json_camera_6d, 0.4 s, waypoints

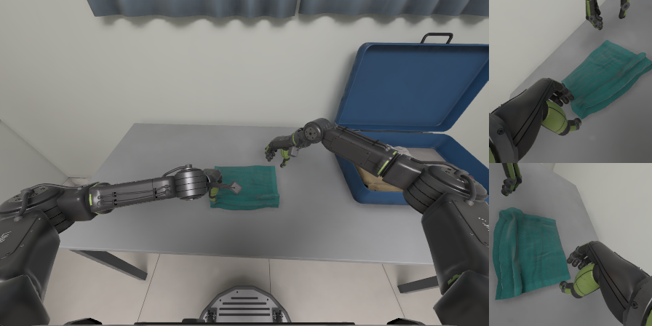R 127 -6 714, -1 68 74, -77 -48 43, 42, tips 15 19 124, 21 75 125, 4 75 125, -13 76 122, -28 78 110. L -99 104 625, 0 67 74, -10 73 -67, 42, tips 15 -19 124, 21 -76 125, 4 -75 125, -13 -76 122, -28 -78 110. Base. Head 0 48. Camera 1422, 0 -67 -74
{"right": {"position": [0.127, -0.006, 0.714], "rotation": [-0.639, 0.563, -0.523, -0.769, -0.475, 0.428], "gripper": 0.042, "thumb": [0.015, 0.019, 0.124], "index": [0.021, 0.075, 0.125], "middle": [0.004, 0.075, 0.125], "ring": [-0.013, 0.076, 0.122], "little": [-0.028, 0.078, 0.110]}, "left": {"position": [-0.099, 0.104, 0.625], "rotation": [0.995, 0.079, -0.065, -0.102, 0.735, -0.670], "gripper": 0.042, "thumb": [0.015, -0.019, 0.124], "index": [0.021, -0.076, 0.125], "middle": [0.004, -0.075, 0.125], "ring": [-0.013, -0.076, 0.122], "little": [-0.028, -0.078, 0.110]}, "base": [0.000, 0.000, 0.000], "head": [0.000, 0.837]}

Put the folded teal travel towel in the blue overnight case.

{"right": {"position": [0.128, -0.009, 0.725], "rotation": [-0.639, 0.557, -0.530, -0.769, -0.471, 0.432], "gripper": 0.042, "thumb": [0.015, 0.018, 0.124], "index": [0.021, 0.075, 0.125], "middle": [0.004, 0.075, 0.125], "ring": [-0.013, 0.076, 0.122], "little": [-0.028, 0.078, 0.110]}, "left": {"position": [-0.097, 0.101, 0.633], "rotation": [0.995, 0.077, -0.063, -0.099, 0.728, -0.678], "gripper": 0.042, "thumb": [0.015, -0.018, 0.124], "index": [0.021, -0.076, 0.125], "middle": [0.004, -0.075, 0.125], "ring": [-0.013, -0.076, 0.122], "little": [-0.027, -0.078, 0.110]}, "base": [0.056, -0.006, 0.003], "head": [0.000, 0.836]}
